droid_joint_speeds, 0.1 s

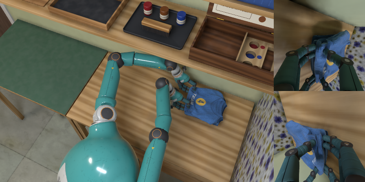R joints 135 -18 -82 23 -112 98 108, 542 200 70, 46 -37 -81, -60 54 -59, 17, tips 0 -18 145, 12 17 146, -12 17 146. L joints 100 90 -70 97 -74 50 -14, 625 291 70, 42 -39 -82, 61 -55 58, 18, tips 0 18 145, 12 -17 146, -12 -17 147. Torso joints 348. Base. Camera 102 -427 1506, 13 50 -86, 93 -36 -7

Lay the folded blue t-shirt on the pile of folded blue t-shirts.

[0.02, 0.01, 0.08, -0.02, 0.07, -0.01, -0.03, 0.78, 0.000, 0.000, 0.000, 0.000, 0.000, 0.000, 0.000, 0.013, 0.001, 0.06, -0.02, -0.01, -0.04, -0.01, 0.19, 0.01, 0.77, 0.000, 0.000, 0.000, 0.000, 0.000, 0.000, 0.000, 0.000, 0.000, 0.000, 0.000, 0.000, 0.00]
